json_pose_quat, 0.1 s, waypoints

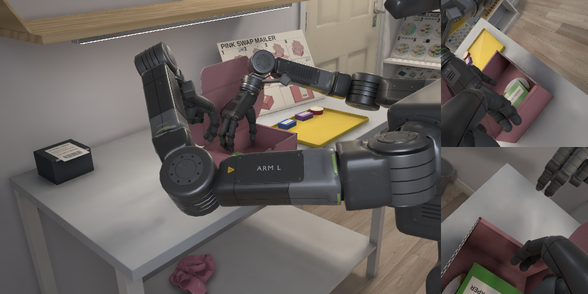R 589 16 82, 0 0 -100, 3 100 0, 77, tips 15 0 125, 24 92 126, 6 93 125, -10 41 59, -22 40 54. L 563 196 156, 14 3 -99, 15 99 5, 50, tips 15 -14 124, 24 -80 125, 7 -79 125, -10 -40 67, -22 -39 60. Base. Camera -177 835 549, 66 -64 -39, -71 -70 -5
{"right": {"position": [0.589, 0.016, 0.082], "rotation": [0.000, -0.016, -1.000, 0.002], "gripper": 0.077, "thumb": [0.015, 0.000, 0.125], "index": [0.024, 0.092, 0.126], "middle": [0.006, 0.093, 0.125], "ring": [-0.010, 0.041, 0.059], "little": [-0.022, 0.040, 0.054]}, "left": {"position": [0.563, 0.196, 0.156], "rotation": [0.070, 0.079, 0.994, 0.019], "gripper": 0.050, "thumb": [0.015, -0.014, 0.124], "index": [0.024, -0.080, 0.125], "middle": [0.007, -0.079, 0.125], "ring": [-0.010, -0.040, 0.067], "little": [-0.022, -0.039, 0.060]}, "base": [0.000, 0.000, 0.000]}

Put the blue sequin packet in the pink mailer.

{"right": {"position": [0.587, 0.012, 0.106], "rotation": [0.000, -0.016, -1.000, 0.003], "gripper": 0.076, "thumb": [0.015, 0.001, 0.124], "index": [0.024, 0.092, 0.125], "middle": [0.006, 0.092, 0.125], "ring": [-0.010, 0.040, 0.067], "little": [-0.021, 0.039, 0.060]}, "left": {"position": [0.564, 0.196, 0.156], "rotation": [0.073, 0.079, 0.994, 0.020], "thumb": [0.015, -0.015, 0.124], "little": [-0.021, -0.039, 0.060]}, "base": [0.001, -0.001, 0.000]}
